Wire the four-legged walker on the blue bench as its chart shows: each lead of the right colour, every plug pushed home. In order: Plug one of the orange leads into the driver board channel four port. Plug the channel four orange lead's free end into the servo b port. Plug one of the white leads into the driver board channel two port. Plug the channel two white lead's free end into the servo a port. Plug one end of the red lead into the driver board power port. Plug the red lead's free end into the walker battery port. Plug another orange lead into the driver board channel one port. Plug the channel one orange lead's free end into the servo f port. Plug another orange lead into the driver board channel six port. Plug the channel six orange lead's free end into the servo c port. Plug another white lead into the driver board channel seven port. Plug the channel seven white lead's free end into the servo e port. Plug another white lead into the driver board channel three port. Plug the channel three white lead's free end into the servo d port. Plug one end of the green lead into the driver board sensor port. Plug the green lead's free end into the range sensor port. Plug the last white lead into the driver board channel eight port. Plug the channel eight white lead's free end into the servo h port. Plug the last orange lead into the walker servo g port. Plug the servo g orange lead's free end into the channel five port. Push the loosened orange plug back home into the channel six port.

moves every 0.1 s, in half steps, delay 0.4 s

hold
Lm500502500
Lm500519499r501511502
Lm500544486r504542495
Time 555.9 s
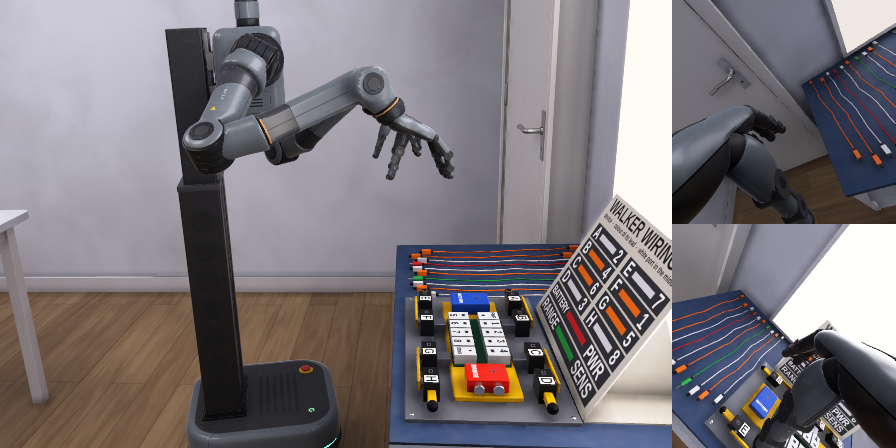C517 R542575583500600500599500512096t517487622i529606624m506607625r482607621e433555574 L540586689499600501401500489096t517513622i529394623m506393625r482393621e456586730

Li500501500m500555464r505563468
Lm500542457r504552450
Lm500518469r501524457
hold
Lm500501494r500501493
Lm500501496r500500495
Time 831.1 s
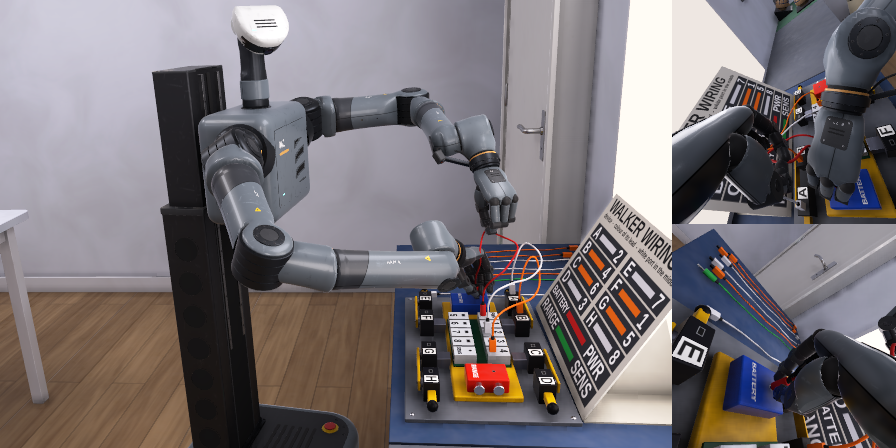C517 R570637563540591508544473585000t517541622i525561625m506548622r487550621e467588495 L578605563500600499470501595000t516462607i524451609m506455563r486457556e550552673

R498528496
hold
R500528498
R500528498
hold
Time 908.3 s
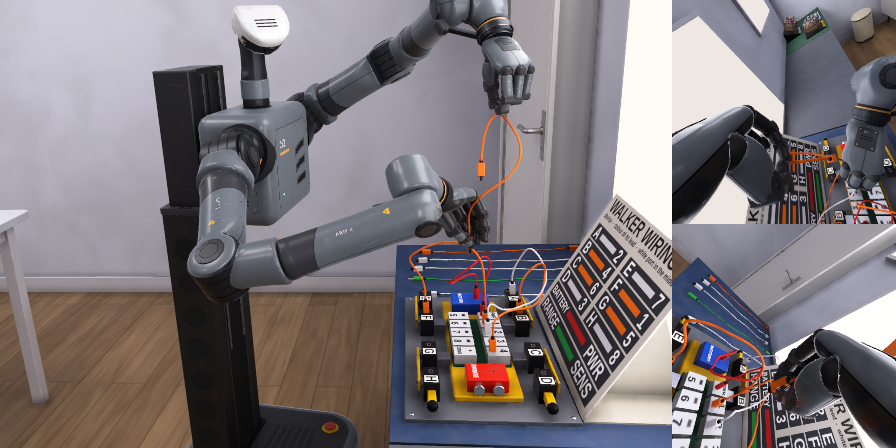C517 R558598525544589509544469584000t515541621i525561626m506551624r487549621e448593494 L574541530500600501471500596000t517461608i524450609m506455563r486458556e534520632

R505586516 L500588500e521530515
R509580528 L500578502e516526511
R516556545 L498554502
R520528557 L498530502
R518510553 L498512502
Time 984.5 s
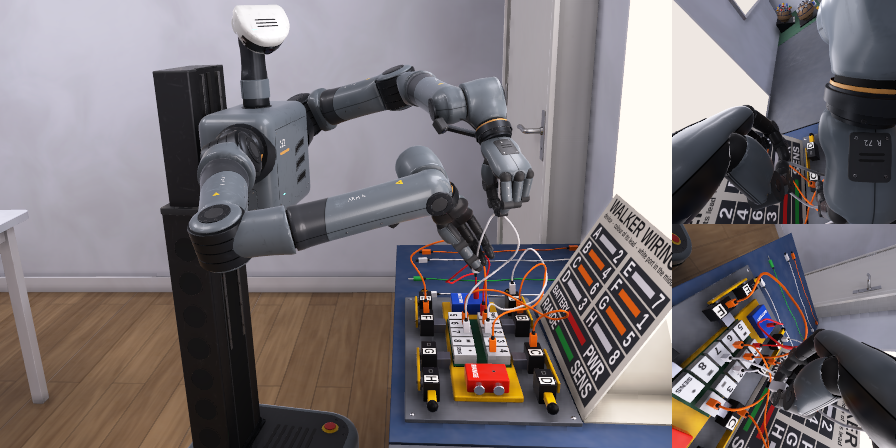C517 R560604521551582475521517596007t516534624i525560625m506557625r487553621e452577488 L572581518500600500470500595000t517462608i524450609m506455563r486457556e537534627

Ri498479492m500493497r500499500
Rt507523489i498479491
hold
Ri498478491
hold
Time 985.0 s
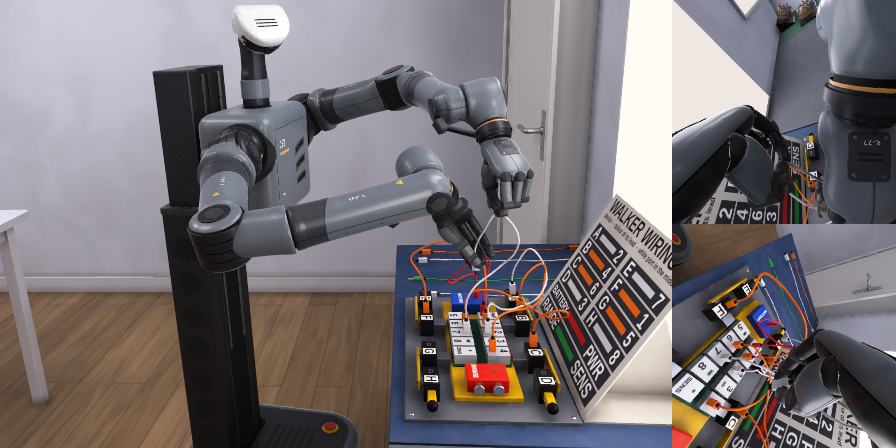C517 R560604521551582475521517596000t514542621i525561625m506555623r487554621e452577488 L571582518500600500470500595000t517462608i524450609m506455563r486457556e537535627

hold
hold
hold
hold
hold
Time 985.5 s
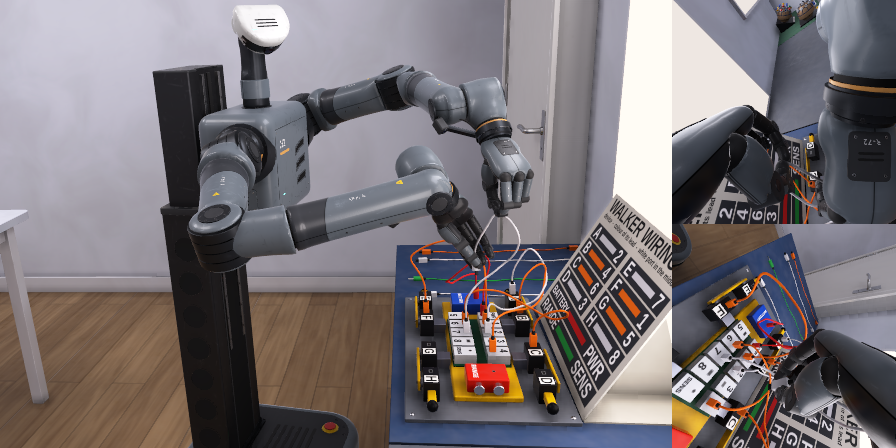C517 R560604521551582475521517596000t515541621i525561625m506554623r487553621e452577488 L572582518500600500470500595000t517462608i524450609m506455563r486457556e537535627

hold
hold
Rt508523489i498478490
hold
hold
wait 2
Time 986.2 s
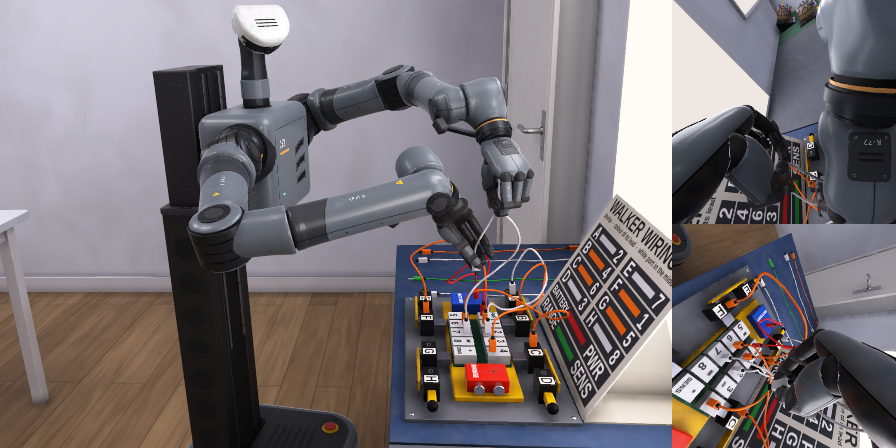C517 R560604521551582475521517596000t515541621i525561625m506554623r487553621e452577488 L572582518500600500470500595000t517462608i524450609m506455563r486457556e537535627

hold
hold
hold
hold
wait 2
Rt508523490i498477490m500496498
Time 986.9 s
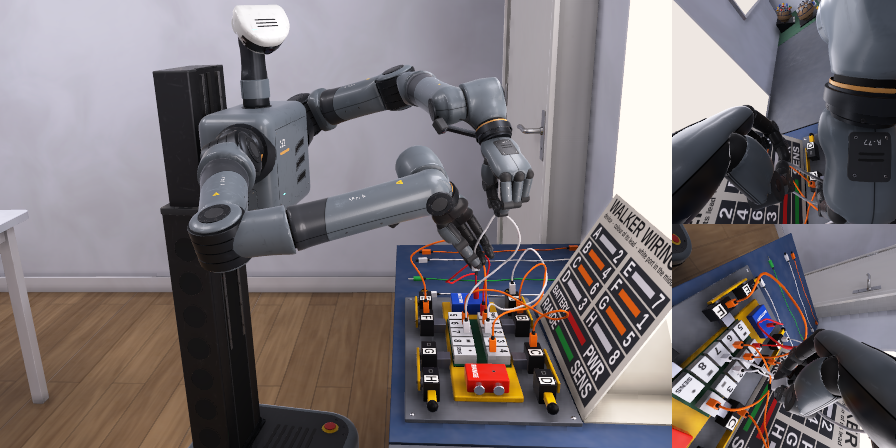C517 R560604521551582475521517596000t515541622i525561625m506554623r487553621e452577488 L572582518500600500470500595000t517462608i524450609m506455563r486457556e537535627

hold
hold
hold
hold
hold
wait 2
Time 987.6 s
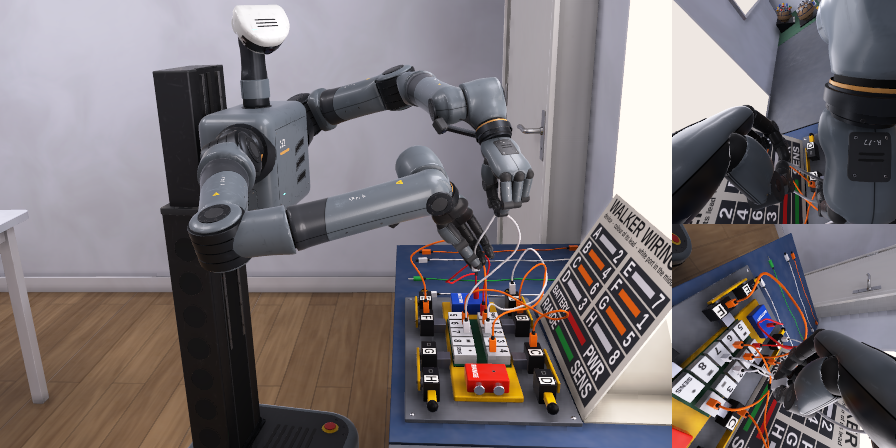C517 R560604521551582475521517596000t516541622i525561625m506553623r487553621e452577488 L572581518500600500470500595000t517462608i524450609m506455563r486457556e537535627

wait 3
Lt502490495i500508494m500500501r500500501
Lt501497497i500500497m500501505r500501504
Lt500505499i501491499m500501509r500503507
Lt500508500i501488500m500499508r500501506
Rt509523489i498476489 Li501489501m500500506r500500506
Rt508517493i498480491m500498499 Lm500500504r500500504
Rt507514495i498481492m500499500 Li500499500m500501502
hold
Rm500501500
hold
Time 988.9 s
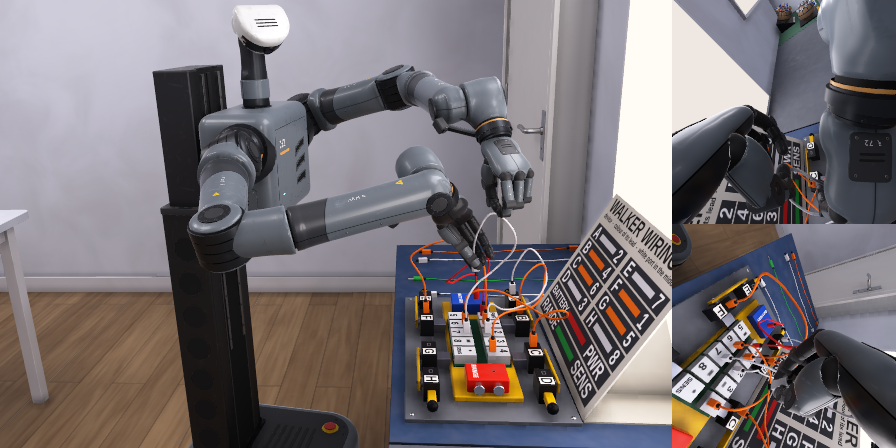C517 R560605521551582475521517596000t516541622i525561625m506553623r487553621e452577488 L572581518500600500470500595005t517468607i525439609m506455573r487459564e537534627

hold
hold
R496490506504502500500 L501496514500502500500
R490474512512506500500 L503490538500504500500
R483458523520510499500e482502499 L504484564500506500500
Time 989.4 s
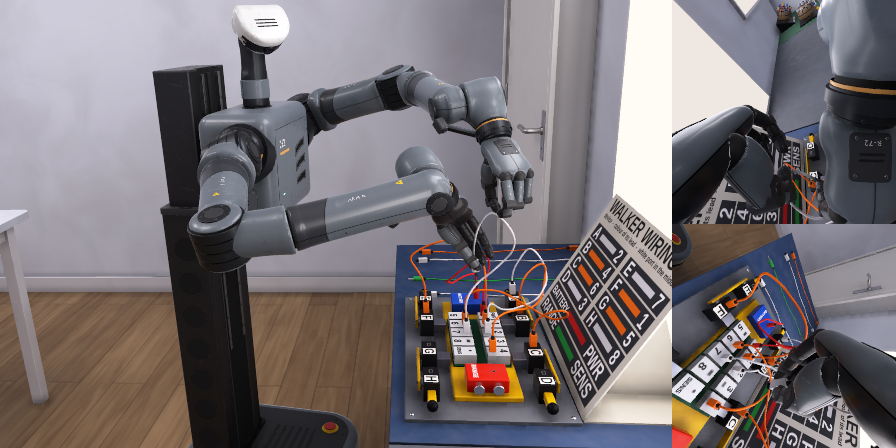C517 R560604521551582475521517596001t518539623i525561625m506553623r487553621e452577488 L572581518500600500470500595007t517470608i525438608m506456575r487460566e537534627

R479450535526512499500e480502499 L505480582500508500500
R480452551528514499500e484508501 L507478592500510500500
R483464571530514497500t504519493i498479491m500499500e488510502 L508476598500510502500
R487480587528514499500t502521491i499485495m500496498r500499500e496510502 L508476600500510502500
R494492594524512499500t502524489i499483494m500495498 L510478602502510502500
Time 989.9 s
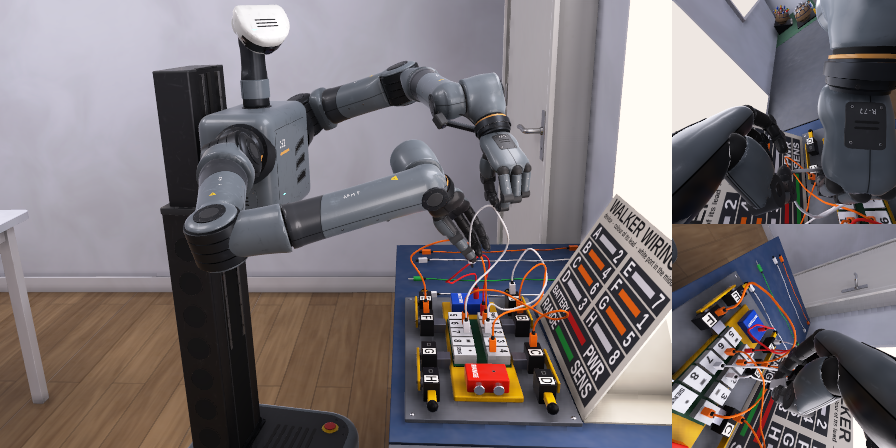C517 R558599524550584480525508597001t518539623i525561625m506554623r487553621e450576488 L572580526500600500473500596007t517470608i525438608m506456575r487460566e541532636

R494506596522510499500t504526487i498481493m500494497 L510478604502510500500e499494590
R487518593518508499500t505526487i498479492 L508482602502510500500e491494590
R477534585512506498500i498478491m500493497 L508484602502510502500e487500587
R471552573508504498500 L508488604502510502500e483504585
R468566563 L508492604500510502500
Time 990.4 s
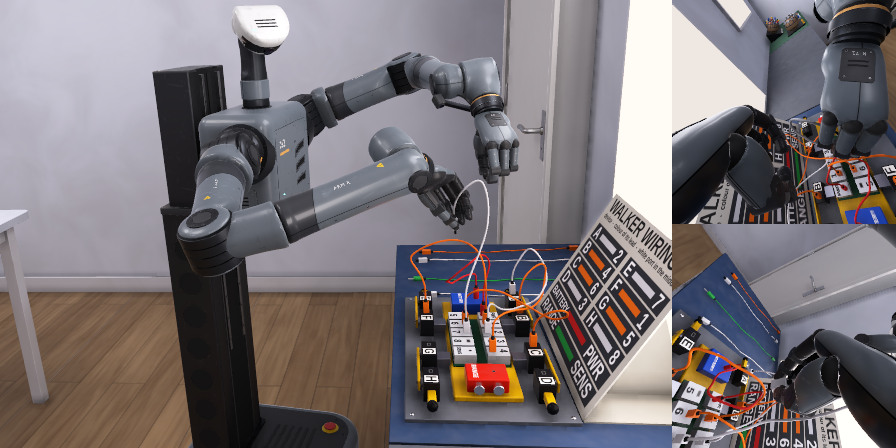C517 R554591545550587496537483591000t516541622i525562625m506553623r487552621e449578489 L574574553500600499482501598007t517470608i525438608m506456575r487460566e546529663

R468576553 L510496604500510502500
R473586539 L510502604502510502500
R483592525 L510504604502512500500e467508567
R490588512 L510508604502512500500e462506563
R496580502 L508510602502510502500e462510559
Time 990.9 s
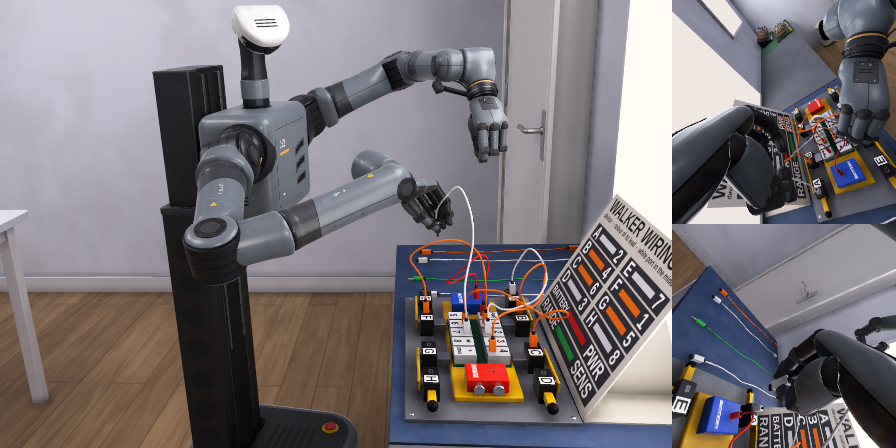C517 R548603567551586502542474587000t515543621i525562625m506553624r487552621e449583490 L576570581500600499491501600007t517470608i525438608m506456575r487460566e542529687

R498566500 L508518602502510502500e462512555
R500552498 L510526600502510502500e462512549
R500532498 L510540594500508502500e462512543
R498514500 L509554588500508500500
R500502500 L507568574502506500500
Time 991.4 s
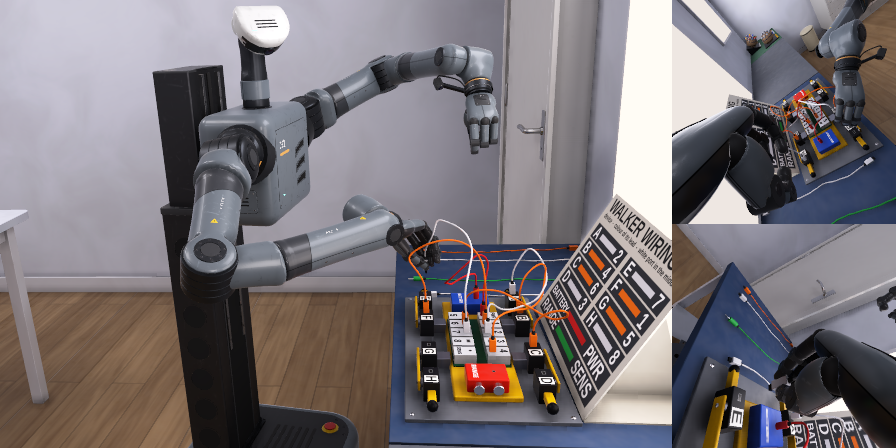C517 R544624573551586502542473587000t515543621i525562625m506553624r487552621e444592494 L578571607501600500500500600007t517470608i525438608m506456575r487460566e532533707

L504580560502504502500
L504592544500504502500
L503598530
L503600522
L503602516e508520500
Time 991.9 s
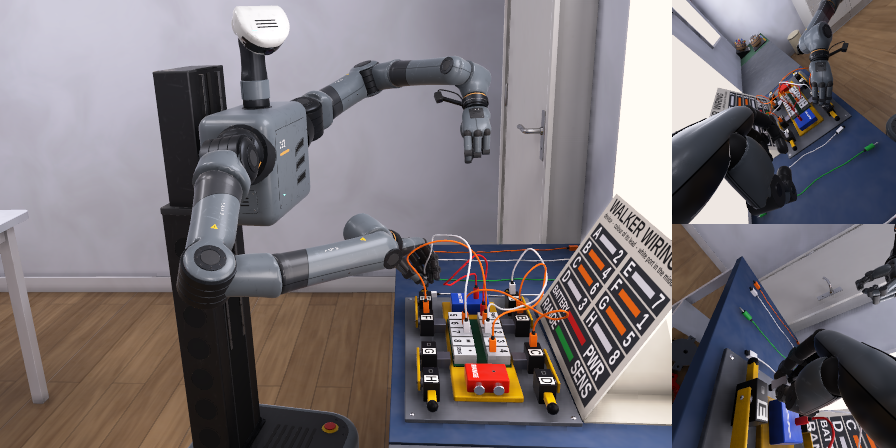C517 R544634573551586502541473587000t515543621i525562625m506553624r487552621e443595495 L581584634500600500508500600007t517470608i525438608m506456575r487460566e522536719

L501602514502500498500e512520496
L500600512
L503600514
L503600514
L500592512
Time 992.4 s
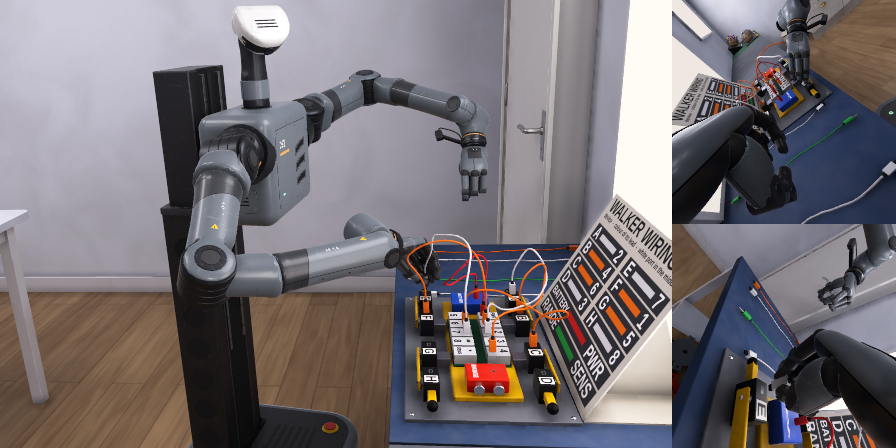C517 R544634573551586502541473587000t515543621i525562625m506553624r487552621e443595495 L581612643499600500510500599007t517470608i525438608m506456575r487460566e522543721

L500580510e516530489
L500564508e514522489
L500550506
L500532504
L500512502
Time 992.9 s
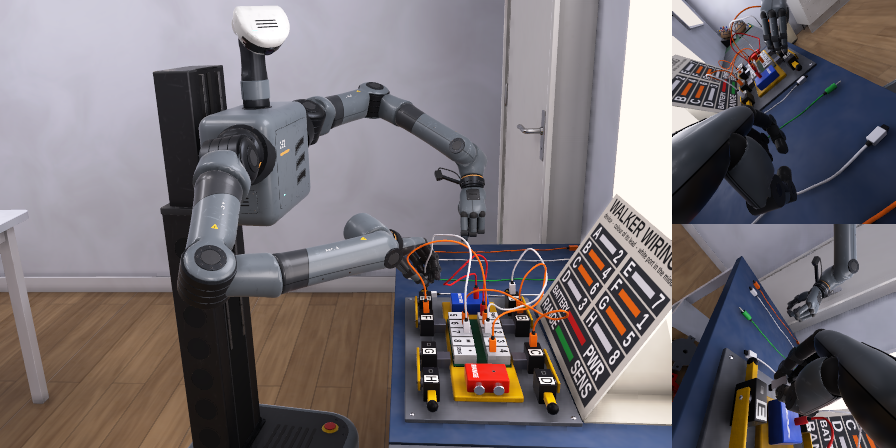C517 R544634573551586502541473587000t515543621i525562625m506553624r487552621e443595495 L582639646500600500510500599007t517470608i525438608m506456575r487460566e526553719

hold
hold
hold
R500504498508498504500 L500502502500504500500
R500506494514496507500 L500504506498510500500
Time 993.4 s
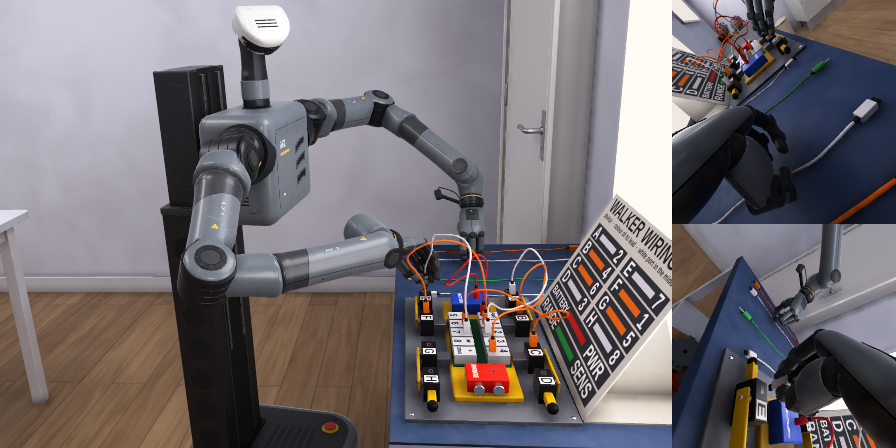C517 R544634573551586502541473587000t515543621i525562625m506553624r487552621e443595495 L582651648500600500510500599007t517470608i525438608m506456575r487460566e528557717

R500508494512496506500 L500504506498512500500
R502508496508498502500 L498504504500510500500
R500508498 L498506504500506500500
R500508500 L500506502
R500508502 L500506500
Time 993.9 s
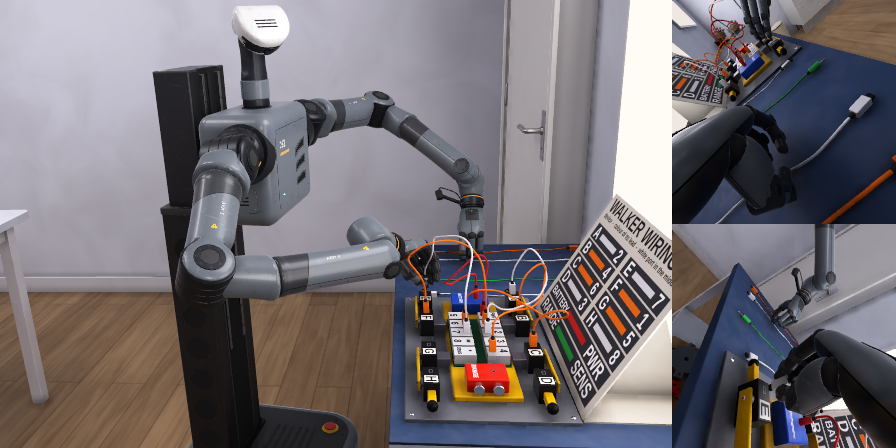C517 R543635573548587508541470586000t515543621i525562625m506553624r487552621e443595495 L582651649500600500514500599007t517470608i525438608m506456575r487460566e528558717

R500508500 L500508500
L500508500
L502506500
L502504500
hold
